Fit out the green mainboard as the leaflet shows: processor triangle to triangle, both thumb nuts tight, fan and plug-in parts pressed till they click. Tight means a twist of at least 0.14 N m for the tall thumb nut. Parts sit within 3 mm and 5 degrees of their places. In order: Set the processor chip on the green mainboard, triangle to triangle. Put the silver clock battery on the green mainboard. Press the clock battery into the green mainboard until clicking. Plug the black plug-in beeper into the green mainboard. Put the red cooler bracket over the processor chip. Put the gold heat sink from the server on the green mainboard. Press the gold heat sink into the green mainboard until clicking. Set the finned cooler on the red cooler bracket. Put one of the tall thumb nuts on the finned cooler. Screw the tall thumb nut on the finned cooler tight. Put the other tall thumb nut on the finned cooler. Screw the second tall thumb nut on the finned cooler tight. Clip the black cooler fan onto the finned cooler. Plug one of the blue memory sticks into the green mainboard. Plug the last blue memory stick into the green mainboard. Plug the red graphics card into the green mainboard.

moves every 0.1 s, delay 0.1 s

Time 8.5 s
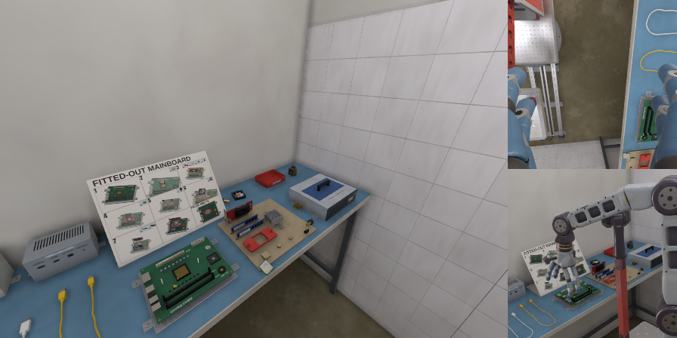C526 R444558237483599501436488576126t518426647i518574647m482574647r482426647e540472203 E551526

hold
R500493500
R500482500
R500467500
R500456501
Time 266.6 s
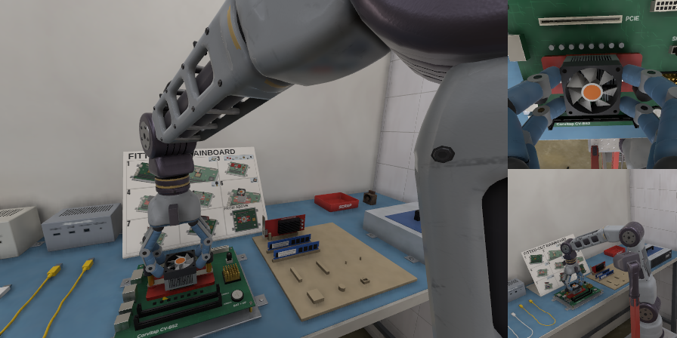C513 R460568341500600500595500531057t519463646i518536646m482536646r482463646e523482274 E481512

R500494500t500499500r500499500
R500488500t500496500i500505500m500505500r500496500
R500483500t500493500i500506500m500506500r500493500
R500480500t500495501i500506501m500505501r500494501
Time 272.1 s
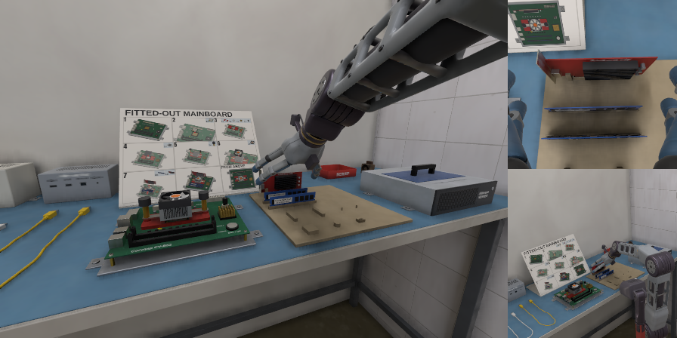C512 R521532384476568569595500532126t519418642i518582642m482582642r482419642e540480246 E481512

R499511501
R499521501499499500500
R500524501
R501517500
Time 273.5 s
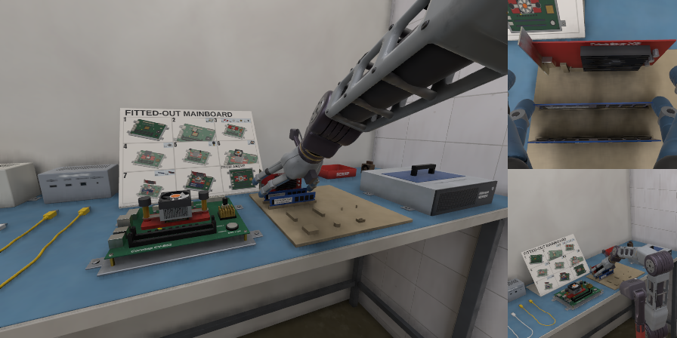C512 R520541384476569568594500533126t519418642i518582642m482572645r482428645e540480248 E481512

Rr500520505
hold
hold
R500491500m500484504r500518504
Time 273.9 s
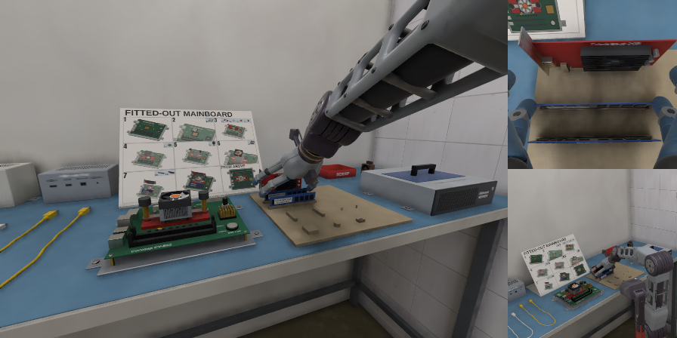C512 R520541384476569568594500533126t519418642i518582642m482573645r482429646e540480248 E481512

R500480499
R496465497
R490457492
R477459480499501499500
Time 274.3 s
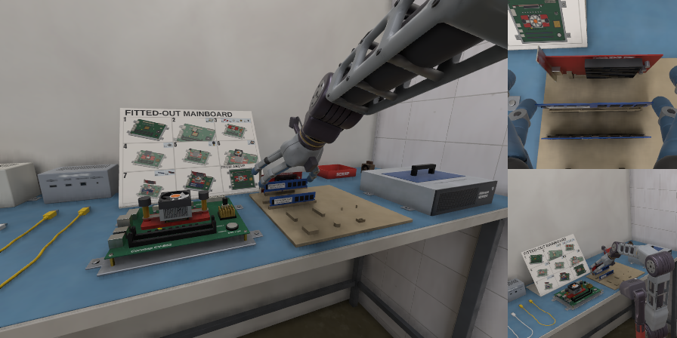C512 R519529383476569568594500533126t519418642i518582642m482573645r482429646e540480245 E481512

R464469469498501498500
R455480462498501498500
R452487460498500499500
R451490459499500499500
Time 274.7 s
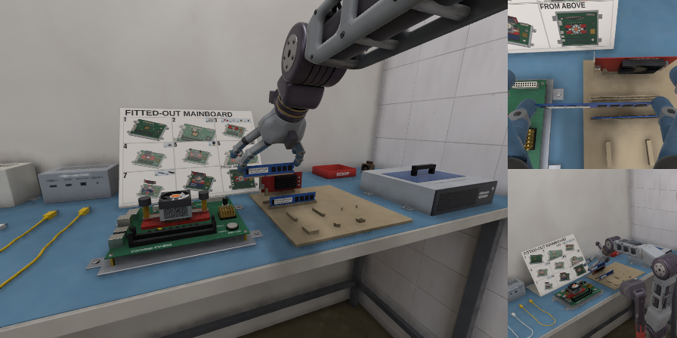C512 R502519369479571567595498532126t519418642i518582642m482573645r482429646e547482237 E481512

R451492460
R451493460
R452493459500500502500
R451494459501499502500
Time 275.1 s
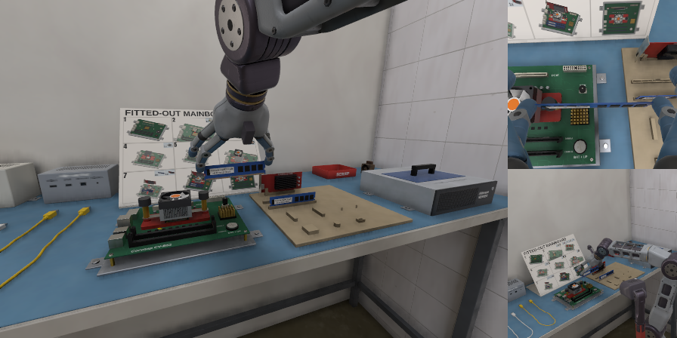C512 R483516352479571567595498532126t519418642i518582642m482573645r482429646e558483238 E481512

R451498460501499503500
R454510463501499503500
R461523468501499503500
R476534480
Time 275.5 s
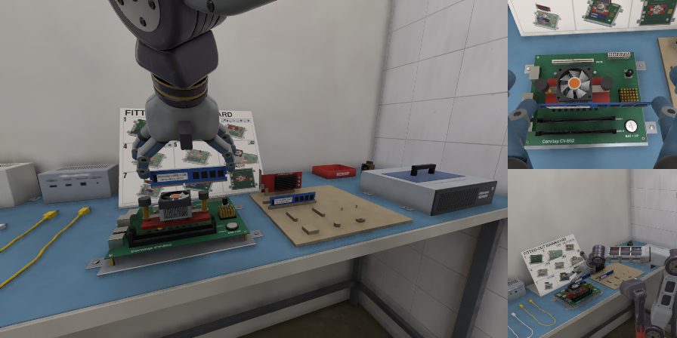C512 R465519337477569569595500532126t519418642i518582642m482573645r482429646e562483246 E481512

R490537492
R498525499
R500511500
R501501500500500500500
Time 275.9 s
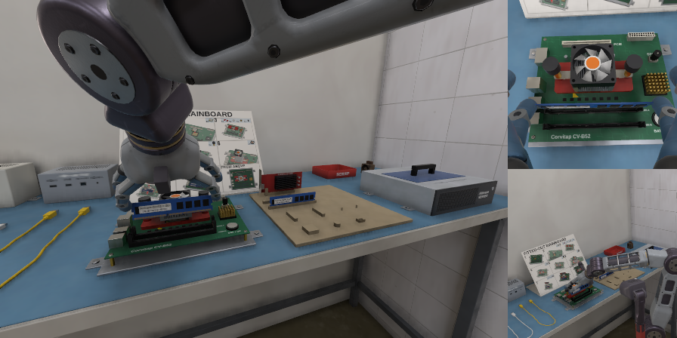C512 R462529334476569569594500533126t519418642i518582642m482573645r482429646e562482247 E481512

hold
R500500500
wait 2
R499501500500499500500
R499503500
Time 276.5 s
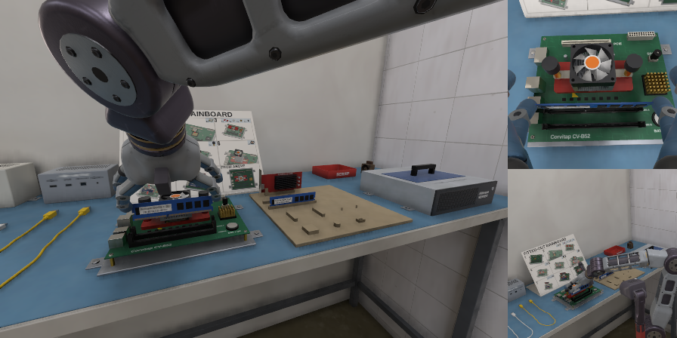C512 R462529334476568569594500533126t519418642i518582642m482573645r482429646e562482247 E481512

R499505500
R499506500
R500506500
R500506500
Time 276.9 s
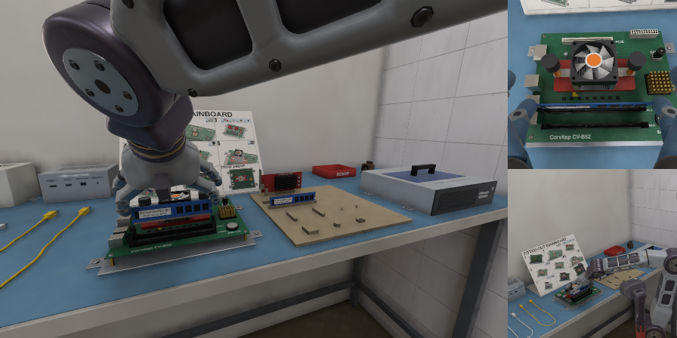C512 R462531334475569569594500534126t519418642i518582642m482573645r482429646e562482248 E481512

R500506500
R500506500
R500507500
R500506500
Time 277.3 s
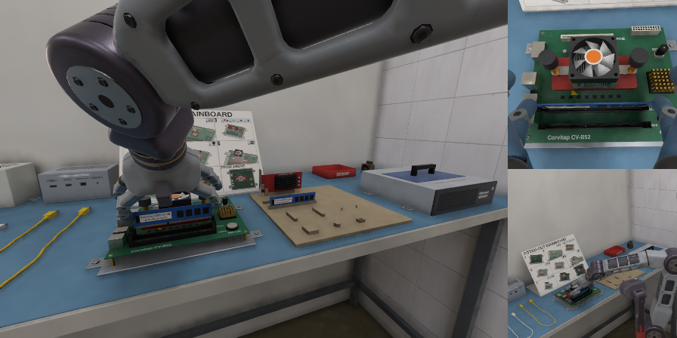C512 R462534334475568569594500534126t519418642i518582642m482573645r482429646e562482248 E481512

hold
hold
Rm500505498r500493499
Rm500509497
Rm500512495r500493498
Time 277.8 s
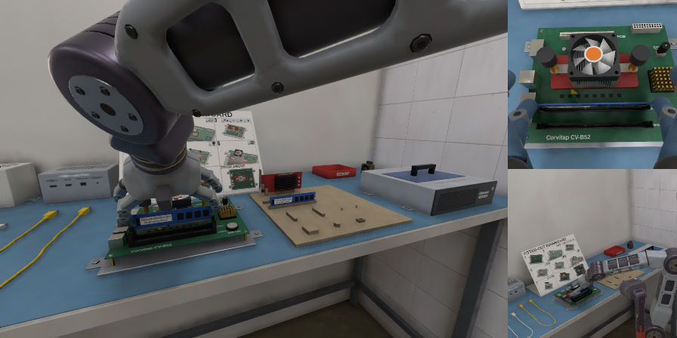C512 R462534334475569569594500534126t519418642i518582642m482575644r482427646e562482248 E481512

Rm500507497r500493498
Rm500499501r500497499
Rm500495503r500500501
Rm500495503
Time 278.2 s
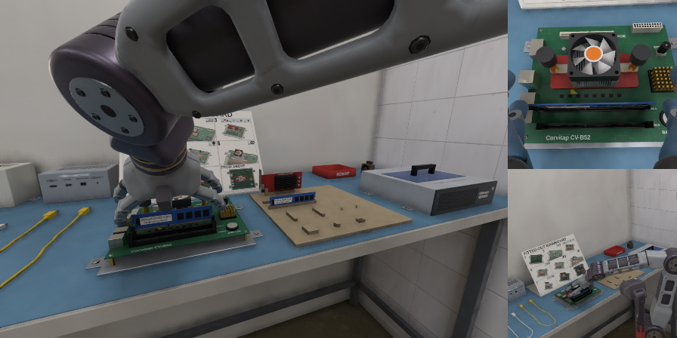C512 R462534334475569569594500534126t519418642i518582642m482583642r482419644e562482248 E481512

Rm500497502r500502501
hold
Rm500499501
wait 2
R500495499
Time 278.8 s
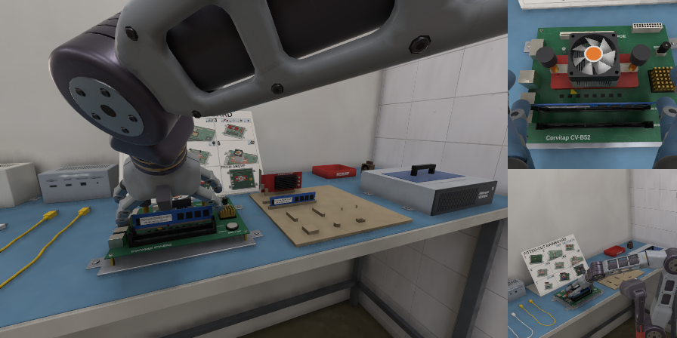C512 R462534334475569569594500534126t519418642i518582642m482578645r482422645e562482248 E481512

R501489499
R502486498
R502487499
R501492499
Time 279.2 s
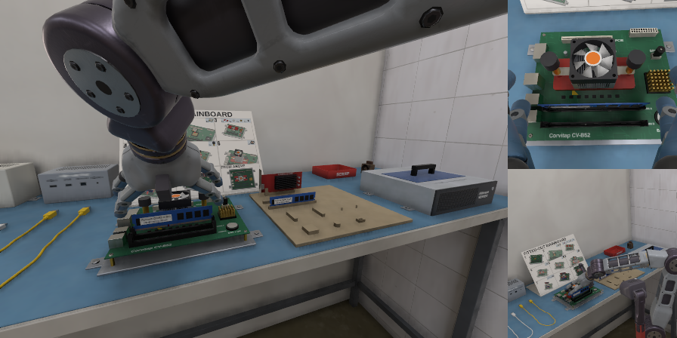C512 R463530334475569569594500534126t519418642i518582642m482578645r482422645e563483247 E481512

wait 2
R500500500
hold
Rt500505503i500496502m500495502r500506502
Rt500508505i500493504m500491502r500510502
Rt500511504i500490504m500489501r500512501
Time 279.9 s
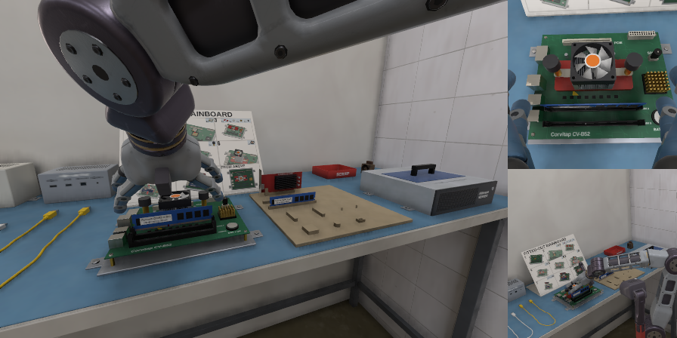C512 R463529334475568569594500534126t519420643i518581643m482576645r482425646e563483247 E481512

Rt500511502i500489503m500489500r500510500
Rt500508501i500490502m500494500r500504500
Ri500491501m500495500r500505500
Rt500504500m500496500r500504500
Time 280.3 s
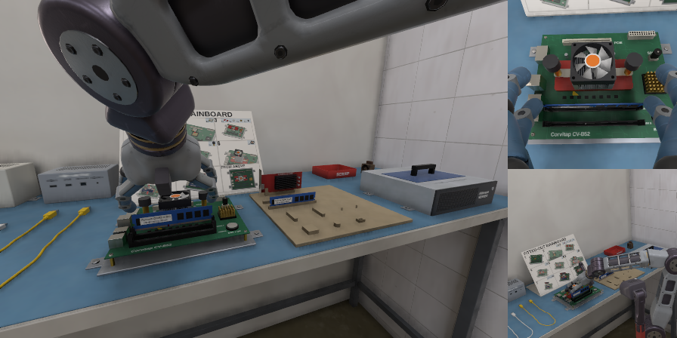C512 R463529334475569569594500534119t519433647i518568647m482564646r482436647e563483247 E481512

Rt500507499i500495500
Rt500502499i500495500
Rt500502500
Ri500497501m500496501r500504501
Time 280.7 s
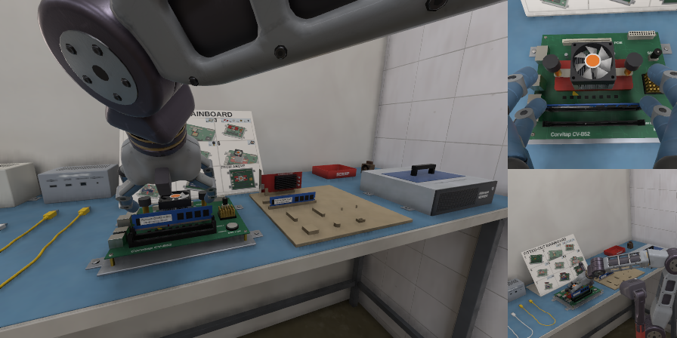C512 R463529334475569569594500534107t519437646i518561647m482560646r482440647e563483247 E481512

Rt500509502i500487502m500485502r500515502
Rt500502500i500500499m500501500r500499500
R500501500i500502499m500504499r500496499
Rm500508499
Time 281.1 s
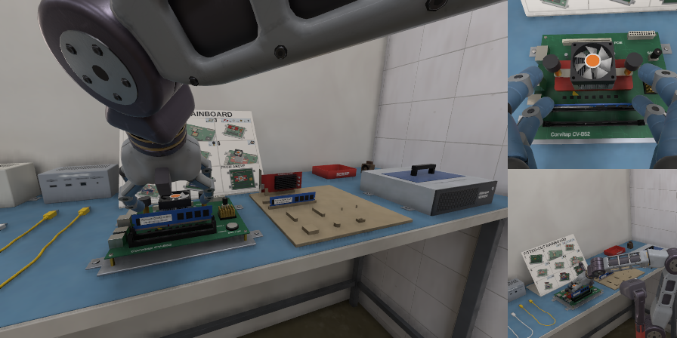C512 R463529334475569569594500534099t519441647i518557647m482557647r482443647e563483247 E481512

R500501500
R500501500
hold
R500501500
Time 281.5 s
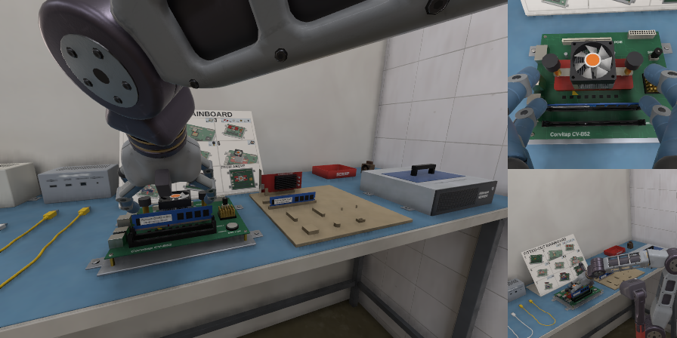C512 R463530334475569569594500534103t519440647i518559647m482560647r482440646e563483247 E481512

hold
R500501500
R500501500
R500502500
R500503500
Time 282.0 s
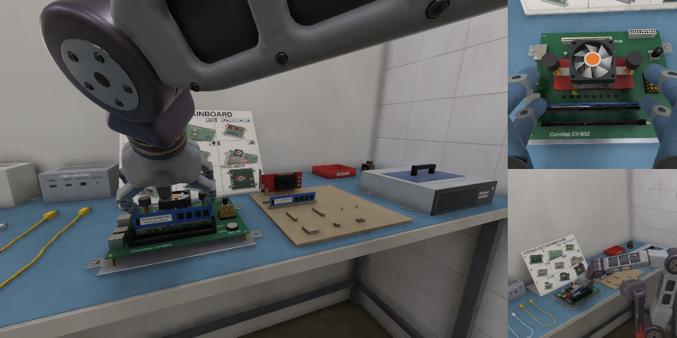C512 R463530334475569569594500534103t519440647i518559647m482560647r482440646e563483247 E481512

R500504500
R500505501
R499506501
R499507501
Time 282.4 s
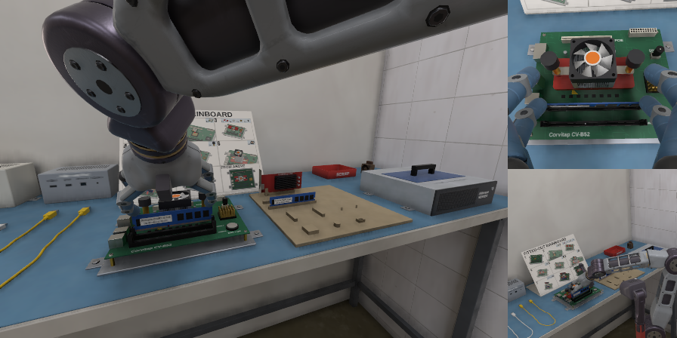C512 R463531334475568569594500534103t519440647i518559647m482560647r482440646e563483247 E481512

R500509501
R500509501m500499500
R500509500
R500509500
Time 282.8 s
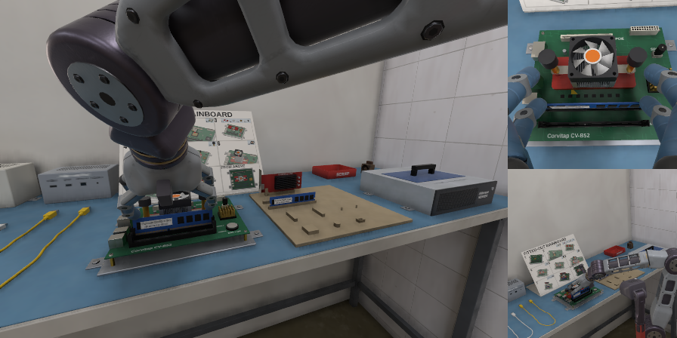C512 R462533334475568569594500534103t519440647i518559647m482561646r482440646e563483247 E481512

R500511501r500499501
R500511501
R499512501m500499501
R499512501
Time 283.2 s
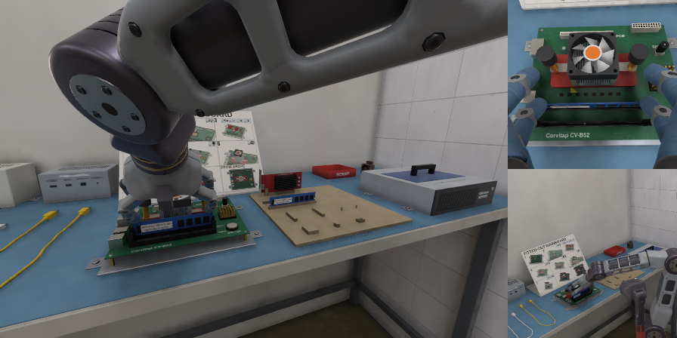C512 R463534333474568569594501534103t519440647i518559647m482561646r482441647e563482246 E481512

Rm500498501
R500513502r500498500
hold
Rm500497501
Rr500498500
R500509502t500498500i500502500m500498502r500496500
R501492502t500495500i500506500m500502502r500492500
R504473504t500492500i500509500m500507502r500487500
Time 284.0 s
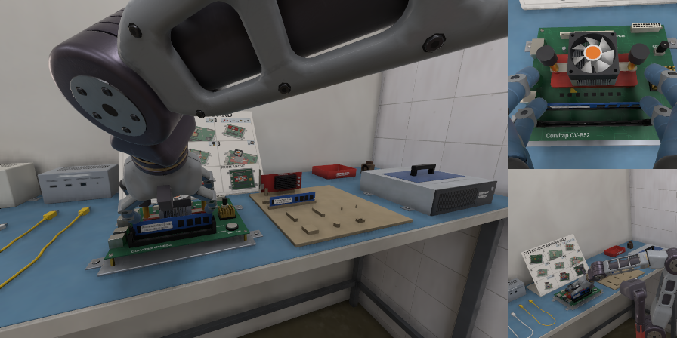C512 R463533333475569568594500534107t519438647i518561647m482560647r482438647e563482246 E481512

R518463513499500500500t500490500i500511500m500512500r500487499
R535468523498500499500t500490499i500511499m500512498r500491499
R548480531t500489497i500510497m500511496r500493497
R551489533499501499500t500489495i500510495m500510494r500492496
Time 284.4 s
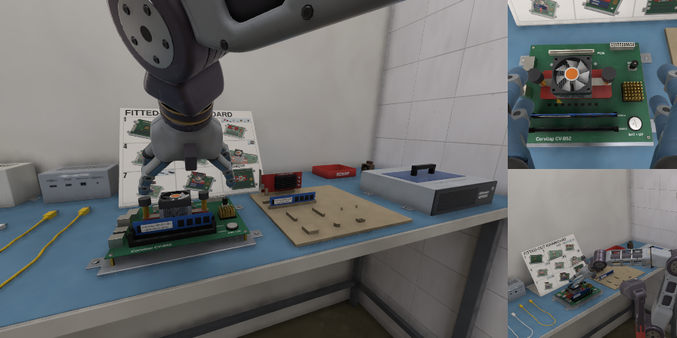C512 R474521342476570567594500534126t519425646i518575646m482574646r482424645e563484240 E481512

R553494533499501499500t500493496i500507496
R553497534r500496498
R553498534m500502499
R552498534502500499500m500501500
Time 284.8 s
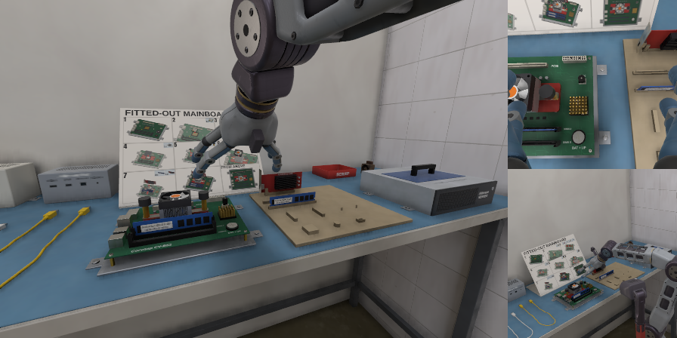C512 R495519356476571566594500533126t519418642i518582642m482581642r482418642e554484231 E481512

R552499534502500500500
R553502533503501500500
R551510533503501501500
R545519529504500501500
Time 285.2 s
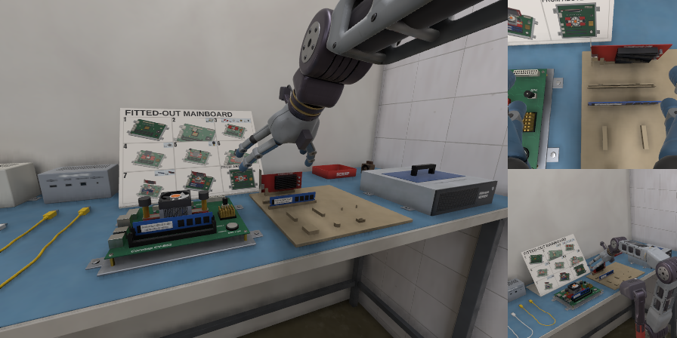C512 R516520370476568569594501533126t519418642i518582642m482582642r482418642e542483232 E481512

R529530519
R512534507
R501524501
R499510500
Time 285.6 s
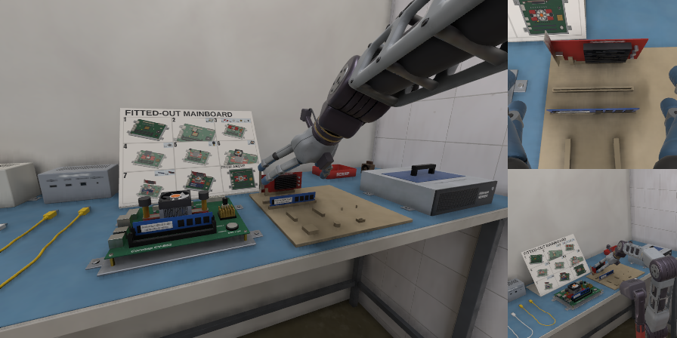C512 R524532375475567570594501533126t519418642i518582642m482582642r482418642e539482236 E481512

hold
hold
R499511499
R499522499500500499500
